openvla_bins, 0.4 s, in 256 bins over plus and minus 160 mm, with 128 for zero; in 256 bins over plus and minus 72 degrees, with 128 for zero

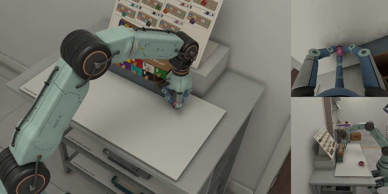R 113 20 1269, -2 71 70, -2 -70 71, 20, tips 0 -17 146, 16 9 146, -15 9 146. Base. Camera 1732, 3 -71 -70

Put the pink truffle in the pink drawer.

127 105 100 128 128 128 9 128 126 129 131 130 130 124 130 130 128 128 128
